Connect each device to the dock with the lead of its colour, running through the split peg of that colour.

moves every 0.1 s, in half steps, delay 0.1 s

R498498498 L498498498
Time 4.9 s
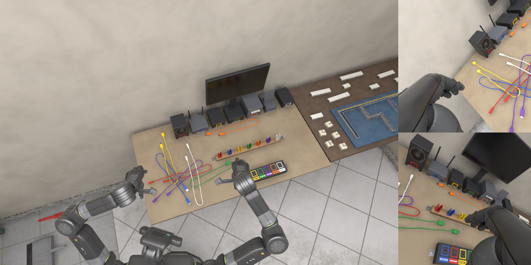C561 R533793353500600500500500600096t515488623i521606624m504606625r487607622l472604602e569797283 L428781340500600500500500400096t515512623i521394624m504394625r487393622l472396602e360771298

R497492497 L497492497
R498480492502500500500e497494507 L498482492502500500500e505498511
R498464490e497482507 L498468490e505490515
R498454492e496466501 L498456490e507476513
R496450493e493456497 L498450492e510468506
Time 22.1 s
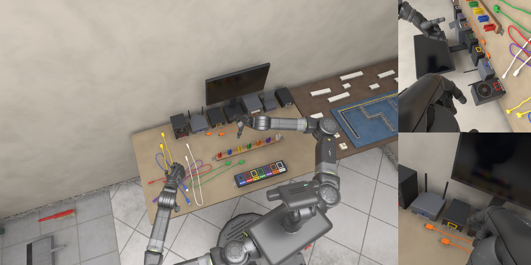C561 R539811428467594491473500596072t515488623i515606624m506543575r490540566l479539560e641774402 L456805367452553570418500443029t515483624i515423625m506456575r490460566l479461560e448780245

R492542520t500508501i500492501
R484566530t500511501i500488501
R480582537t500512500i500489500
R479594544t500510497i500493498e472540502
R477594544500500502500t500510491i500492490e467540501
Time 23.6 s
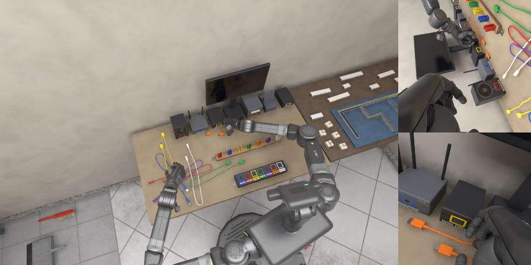C561 R529851447467594491472500596017t517524606i517568607m506543574r490541566l479539560e626793402 L456805367452553570418500443029t515483624i515423625m506456575r490460566l479461560e448779245

R490516494t499501500i500499500m500501500r500499500l501500500
R484530491t500500501i500502501m500500501
R477542491m500500501l500500501
R482544492
R490536494
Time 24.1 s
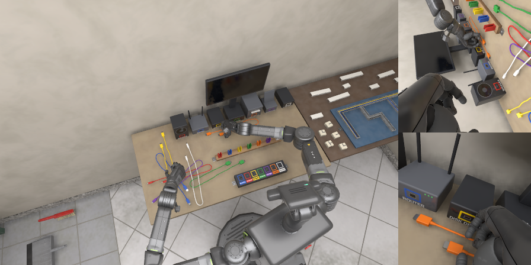C561 R525858445467594491472499596014t517526607i517567608m506543575r490540566l479539560e622796402 L457805367452553570417500443029t515483624i515423625m506456575r490460566l479461560e448780245

R498528502
hold
Ri499502500
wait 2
R505498503t500505500i500495500
R505500503
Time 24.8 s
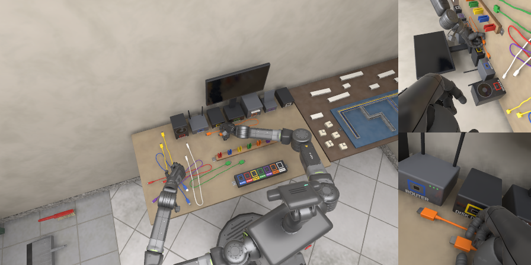C561 R524863445467594491472499596014t517526607i517567608m506543575r490540566l478539560e620800401 L456805367452553570418500443029t515483624i515423625m506456575r490460566l479461560e448780245

hold
Rt500503500i501495500
Ri501495500
Ri501495500
Rt500501498i500496498l500500499
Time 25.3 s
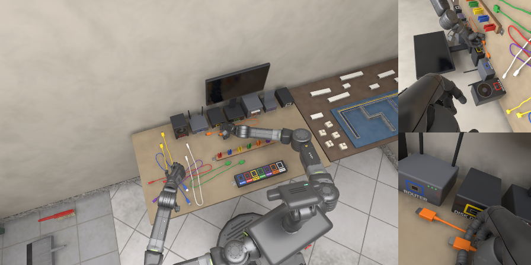C561 R524863445467594491473500596006t518531607i518561608m506543574r490540566l478539560e620800401 L456805367452553570417500443029t515483624i515423625m506456575r490460566l479461560e448780245

Rt501508496i502490495m500500497r500501498l500500498
Rt502515492i503485491r500500497l501500497
R502494498t501512495i502488494m500500497r500500497
R502472500t500507497i501492496m500500497r500500497l501501497
R502444500m500500497r500500497e510470508
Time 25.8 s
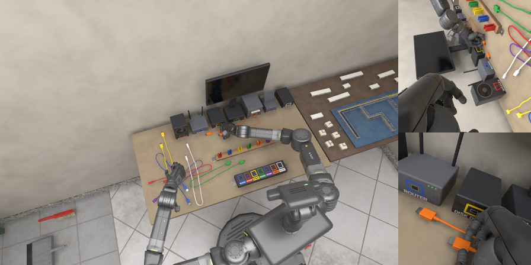C561 R524863445467594491472500596005t518532606i518560608m506543571r490540564l479539557e620800401 L456805367452553570418500443029t515483624i515423625m506456575r490460566l479461560e448780245

R502412498501502506500m500500497r500500497l500500498e517456513
R500394492501506512500m500500497r500500497l500500498e523456511
R497382488500512520500e530466506
R494382483500518529500t500508496i502491495m500500497r500501497l500501498e529474504
R493384479501522534500m500500497l500501498e527482502 L504498499
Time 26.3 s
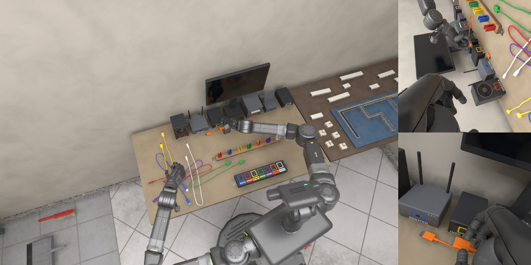C561 R523841444459591493477497597005t518532607i518560608m506544567r490540559l479540554e626791403 L456805367452553570417500443029t515483624i515423625m506456575r490460566l479461560e448780245

R493384477502526538500e523488501
R491384477502526538500t501510495i502489494m500501498r499501499l500501498e516490500 L504496501
R491384477502526538500t501511494i502488493e504492501 L506498501
R489386478502524538500t501513493i502486492m500501499r500501499e494492501 L509498502500498502500
R489386478504524538500t501514492i503485491r500501499e486490501 L511498504
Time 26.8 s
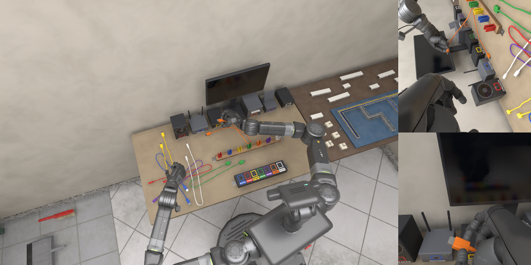C561 R520809439431572508502491600005t518532607i519560608m506544563r490541557l478542551e631787403 L457805367452553570418500443029t515483624i515423625m506456575r490460566l479461560e447780245

R491386477504524536500t501513493i503486492e478486503 L515498505500498500500
R491386477501524534500t500511494i502488493r500501499e468480503 L518496506500498500500
R491384477501522534500t500507497i502491496r500501499e462476502 L523496509500496500500
R491382477503520532500e457472501 L525496513
R491386479503520530500e453468500 L530498516500496500500
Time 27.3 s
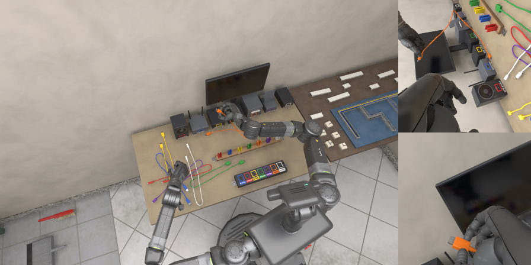C561 R516778434415546527526493596005t518532607i518560608m506545563r490543556l478542551e624782404 L460805369450553569419500441029t515483624i515423625m506456575r490460566l479461560e447780248

R490384482503520530500e451462499 L534496517500496502500
R492384483502520528500e448458495 L539496518500494502500
R492384483502518528500e445454492 L542498522500494500500
R494386483502518526500e450448488 L544496523500494500500
R495394485503516522500 L544498523500494500500
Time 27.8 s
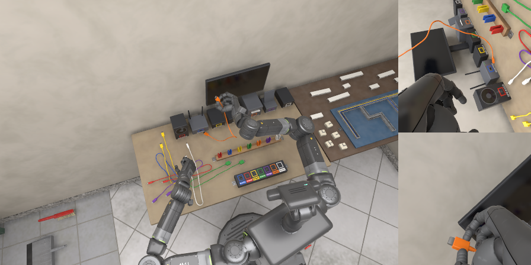C561 R513747430412522543544501590005t518532607i519559609m506545563r490543555l478542550e611772403 L469805374447553566422500438029t515483624i515423625m506456575r490460566l479461560e445783257

R495410487502512518500 L539496520500494500500
R498436490501508514500 L530498514500496500500
R501464496 L516496509
R502488498501502504500
R504496499
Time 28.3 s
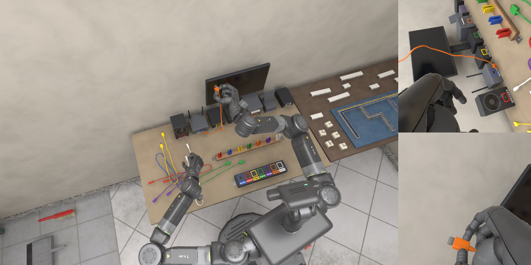C561 R511727428415509551552507585005t518532607i519559609m506545563r490543555l478542550e602763400 L477805379445553564424500435029t515483624i515423625m506456575r490460566l479461560e445785267

R504498499
hold
hold
hold
R504500499
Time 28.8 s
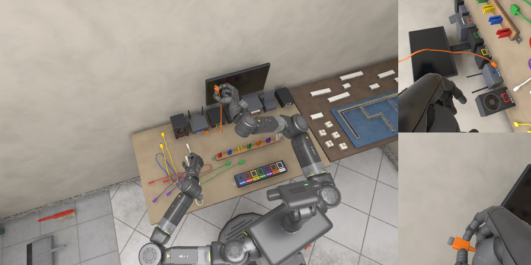C561 R511727428415508552552507585005t518532607i519559609m506545563r490543555l478542550e601763400 L477805379445553564424500435029t515483624i515423625m506456575r490460566l479461560e445785267

hold
hold
hold
hold
hold
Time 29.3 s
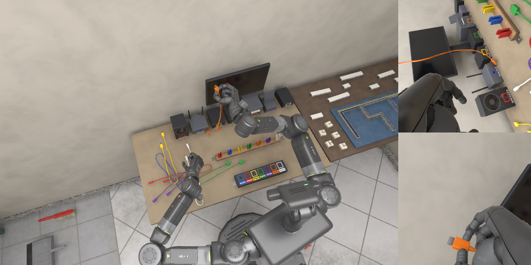C561 R511727428415509552552507585005t518532607i519559609m506545563r490543555l478542550e601763400 L477805379445553564424500435029t515483624i515423625m506456575r490460566l479461560e445785267

hold
hold
hold
hold
hold
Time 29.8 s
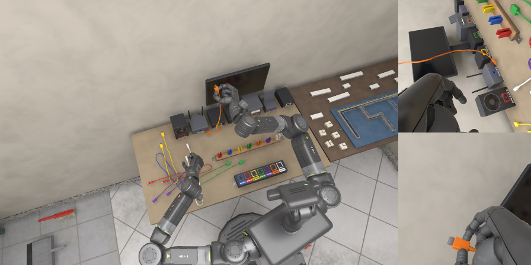C561 R511727428415509552552507585005t518532607i519559609m506545563r490543555l478542550e601763400 L477805379445553564424500435029t515483624i515423625m506456575r490460566l479461560e445785267

hold
R490494521502490502500 L524496517500494500500
R476488542505480503500e513508505 L545496539500488500500
R475480553503478503500t500508496i501491495e511504504 L561498556500484502500
R478468548503480503500t501510495i502489493e502492500 L567496561500482502500
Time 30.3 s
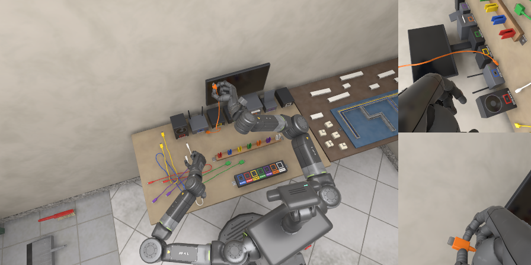C561 R508726431411507546546506588005t518532607i519559609m506545563r490543555l478542550e603764400 L481805382442553562427500432029t515483624i515423625m506456575r490460566l479461560e446787275

R484456528503484503500t501511495i502488493 L563496554502482500500
R492450510t501513494i502486492 L553494544502486500500
R500450498t501512494i502487492 L545496535500488500500
R502452498502498500500t500507496i501492495 L540496532500490500500
R502452500 L538498533500490500500
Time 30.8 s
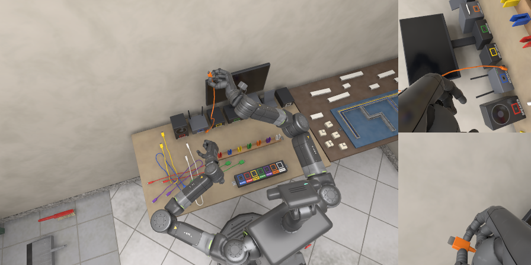C561 R504716439407505536536506593005t518532607i519559609m506545563r490543555l478542550e601760399 L495805396434553553437500422029t515483624i515423625m506456575r490460566l479461560e454792302

R502450500500500500500i499492495e489466488 L539498537500490502500e536496562
R503438497e486456483 L546498543500486502500e548494571
R503426497e483450477 L556496551500484500500e563496580
R503406497e474438467 L574496566500482500500e586496594
R503390497t501509496i502490495e467426452 L585496578502478500500e608492599
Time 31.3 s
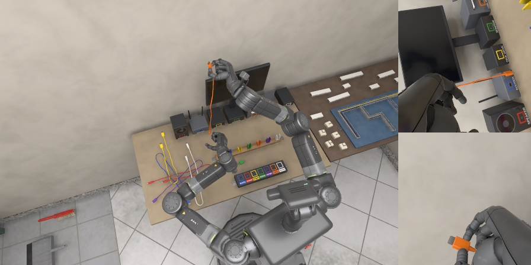C561 R504701439407505535536505593005t518532607i519560609m506545563r490543555l478542550e598749395 L506805407428553545447500415029t515483624i515423625m506456575r490460566l479461560e466791321

R503382495t501510495i502488493e462416439 L589494581502476500500e621486594
R503388497t501512494i502487492 L584496576500476500500e620472578
R501406496t501513493i501486491 L569496563500482502500e601454558
R499432494t501515492i502484490 L549496545502488502500e576448539
R499462494t502516492i499484490 L526496523502494500500e541466518
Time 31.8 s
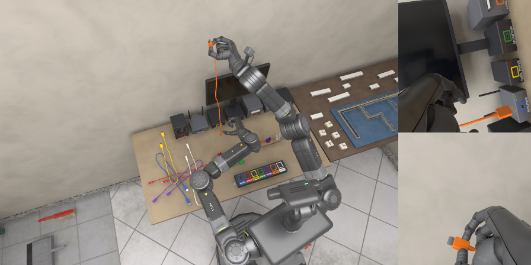C561 R504673439406505535535506593005t518532606i523559608m506545563r490543555l478542550e588729379 L528804426420553529466499406029t515483624i515423625m506456575r490460566l479461560e496785343

R499486496
Rt503514493i500486491 L498498500
Rt502510495i502490495
Rt500508496i501492496
hold
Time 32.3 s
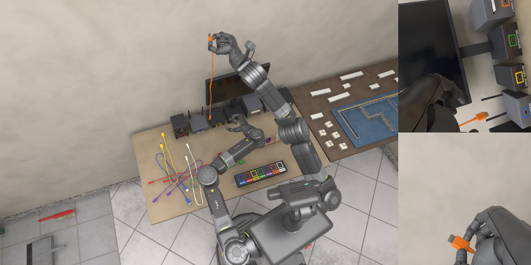C561 R504669439407505535536505593005t519532607i518559608m506545563r490543555l478542550e586724373 L531804430419553527468500405029t515483624i515423625m506456575r490460566l479461560e501780345

Ri501492496
R499498494 L497498497
R498498492 L497498495
hold
R499496494
